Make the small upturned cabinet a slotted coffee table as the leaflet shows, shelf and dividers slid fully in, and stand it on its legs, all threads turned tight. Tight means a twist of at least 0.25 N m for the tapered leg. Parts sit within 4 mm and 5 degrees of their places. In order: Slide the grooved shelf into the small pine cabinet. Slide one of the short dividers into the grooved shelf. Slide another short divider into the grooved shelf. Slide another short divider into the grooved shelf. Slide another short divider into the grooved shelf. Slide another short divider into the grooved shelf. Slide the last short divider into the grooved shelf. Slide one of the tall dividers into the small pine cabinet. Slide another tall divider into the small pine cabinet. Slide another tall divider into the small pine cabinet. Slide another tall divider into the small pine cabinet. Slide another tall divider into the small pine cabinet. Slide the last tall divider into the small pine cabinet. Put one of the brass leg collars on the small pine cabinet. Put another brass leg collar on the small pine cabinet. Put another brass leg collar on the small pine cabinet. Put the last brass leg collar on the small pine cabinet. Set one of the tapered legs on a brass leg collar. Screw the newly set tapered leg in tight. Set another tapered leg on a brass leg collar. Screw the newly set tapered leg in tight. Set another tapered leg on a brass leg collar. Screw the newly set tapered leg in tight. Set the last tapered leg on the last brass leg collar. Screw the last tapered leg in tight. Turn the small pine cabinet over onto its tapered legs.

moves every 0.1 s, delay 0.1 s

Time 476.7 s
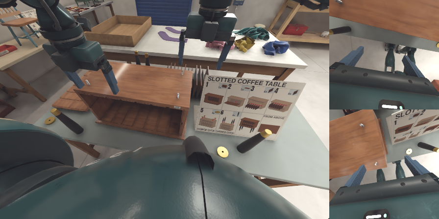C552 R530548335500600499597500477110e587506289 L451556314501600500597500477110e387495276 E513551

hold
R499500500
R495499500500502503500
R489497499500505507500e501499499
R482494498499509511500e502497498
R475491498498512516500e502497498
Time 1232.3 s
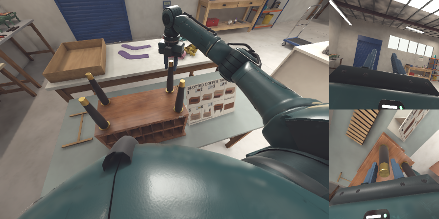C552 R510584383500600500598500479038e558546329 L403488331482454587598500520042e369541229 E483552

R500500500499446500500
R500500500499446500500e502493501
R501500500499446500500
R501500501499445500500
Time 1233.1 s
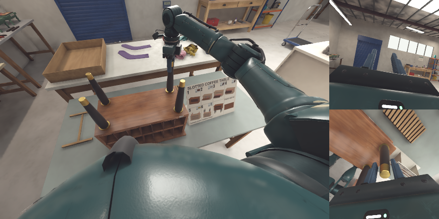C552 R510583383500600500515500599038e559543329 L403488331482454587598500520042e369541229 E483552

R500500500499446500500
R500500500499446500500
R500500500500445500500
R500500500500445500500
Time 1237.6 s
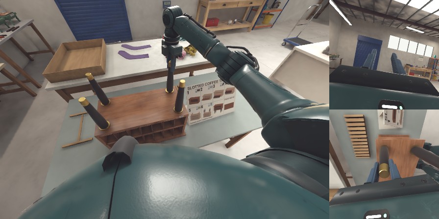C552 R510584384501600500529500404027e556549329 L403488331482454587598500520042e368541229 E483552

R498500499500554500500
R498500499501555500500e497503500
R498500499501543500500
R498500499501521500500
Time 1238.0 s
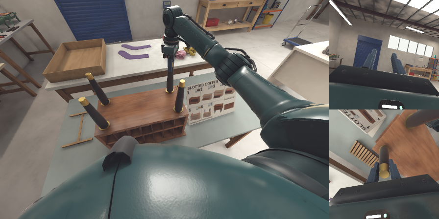C552 R510584384500600499456500410027e555550328 L403488331482454587598500520042e368541229 E483552

hold
hold
R500500500500500500500
hold
hold
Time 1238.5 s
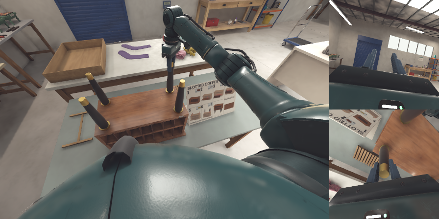C552 R510584384500600500452500412027e555550328 L403488331482454587598500520042e368541229 E483552

hold
R499500499500478500511
R498500499500455500500
R498500499500446500500
R500500500499446500500
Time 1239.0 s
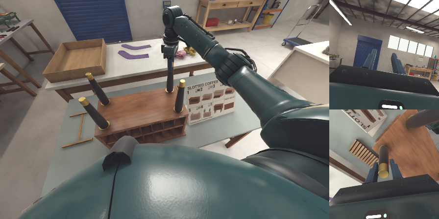C552 R510584383501600500493500400038e556549329 L403488331482454587598500520042e368541229 E483552

R501500500499445500500
R501500500499445501500e505494501
R500500500499446501500
R500500500499446500500
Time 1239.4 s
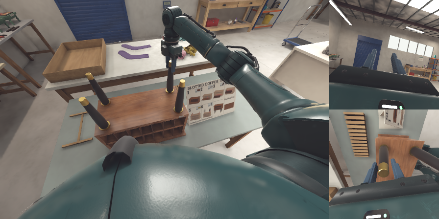C552 R510584383500600500568500427038e557547329 L403488331482454587598500520042e368541229 E483552

R500500501500446500500
R500500501500446500500
R500500500499445500500e502493501
R500500500499446500500
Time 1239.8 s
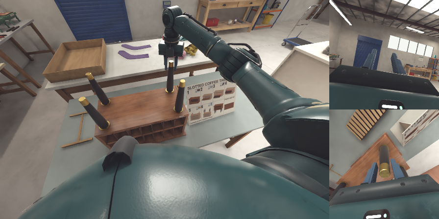C552 R510584383501600500600499499038e558545329 L403488331482454587598500520042e368541229 E483552

R500499500499446501500
R500500500499446500500
R500500500499445500500
R500500500499445500500
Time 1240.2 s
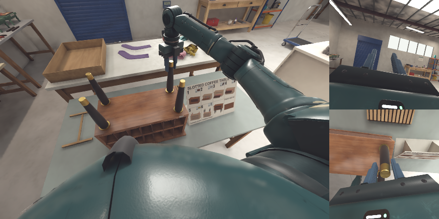C552 R510584384501600500569500572038e558544329 L403488331482454587598500520042e368541229 E483552

R500500500499446500500e502494500
R500500500499446500500
R500500500500446501500
R500500500499446501500
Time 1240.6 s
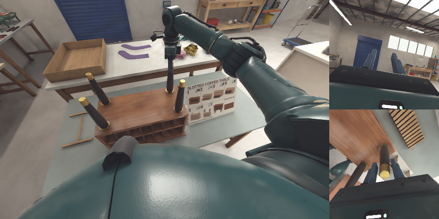C552 R510584384501600500495500600038e559542329 L403488331482454587598500520042e368541229 E483552

R500500500499445500500
R500500500500446500500
R500500500500446500500
R501500500499445500500e502495500
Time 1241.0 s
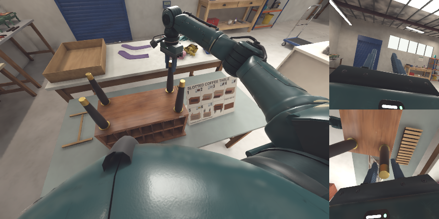C552 R510584383501600500424500565038e560542329 L403488331482454587598500520042e369541229 E483552

R500500500499445500500
R500500500499446501500
R500500500499446501500
R500500500499449500500
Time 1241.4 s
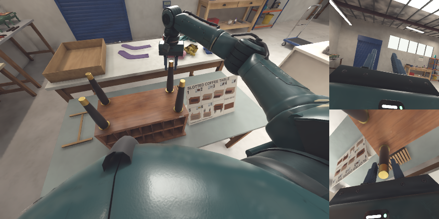C552 R510584383500600500401500489038e560540330 L403488331482454587598500520042e369541229 E483552

R500500500500468500500
hold
hold
R500500500500500500500
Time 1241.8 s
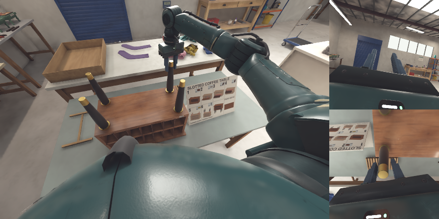C552 R510584383501600500412501452038e560540330 L403488331482454587598500520042e368541229 E483552

hold
R500500500500500500462
hold
hold
hold
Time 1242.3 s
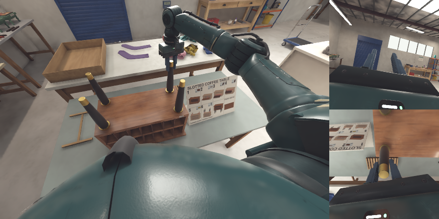C552 R510584384501600500412501452028e560540329 L403488331482454587598500520042e368541229 E483552

R499500499500504500500
R499500499500522500500e500499500
R499500499500543500500
R499500499501553500500
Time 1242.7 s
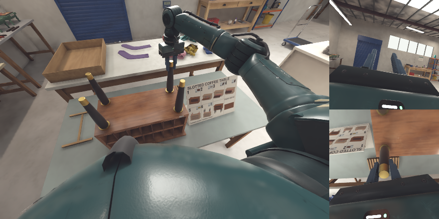C552 R510584384501600500404501473027e560540329 L403488331482454587598500520042e368541229 E483552

R499500499501555500500
R499500499501555500500e499500501
R499500499500555500500
R499500499500554500500
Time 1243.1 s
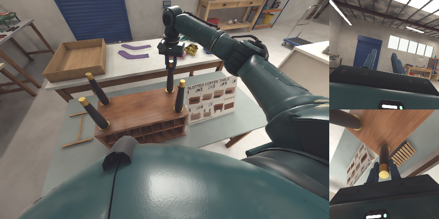C552 R510584384500600500414500551027e560541329 L403488331482454587598500520042e368541229 E483552

R499500499501555500500
R499500499501555500500
R499500499501555500500e500501500
R499500499501555500500
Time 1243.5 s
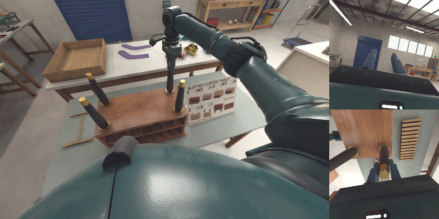C552 R510584384501600500478500598027e559542329 L403488331482454587598500520042e368541229 E483552

R499500499501555500500
R499500499501555500500
R499500499501555500500
R499500498501555499500
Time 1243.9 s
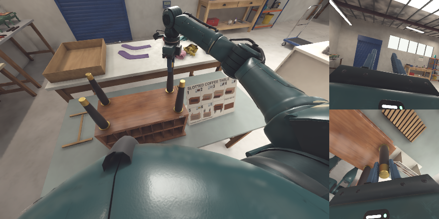C552 R510584384500600499556500583027e558544329 L403488331482454587598500520042e368541229 E483552

R499500498501555499500e500502500
R499500498501555499500
R499500498501555499500
R499500498501555499500
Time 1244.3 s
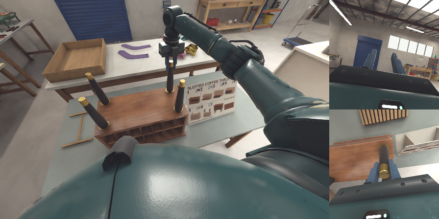C552 R510584384500600500599500515027e558545329 L403488331482454587598500520042e368541229 E483552

R499500498500554499500
R499500498500554499500e497502500
R499500498500555499500
R498500498500555499500
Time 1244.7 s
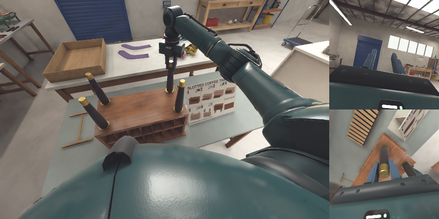C552 R510584384500600501579500439027e558547329 L403488331482454587598500520042e368541229 E483552

R498500498500555499500
R498500498500555500500
R498500498500554500500e498503499
R498500499500555500500
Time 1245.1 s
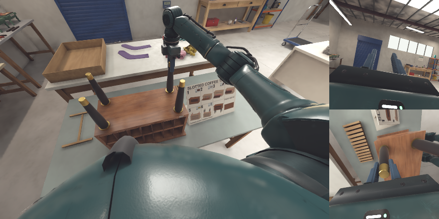C552 R510584384501600500509500400027e556549328 L403488331482454587598500520042e368541229 E483552

R498500499501551500500
R498500499501532500500
R498500499501512500500
hold
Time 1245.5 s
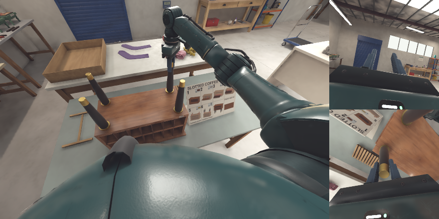C552 R510584384501600499452500412027e555550328 L403488331482454587598500520042e368541229 E483552

hold
R500500500500500500500
hold
hold
hold
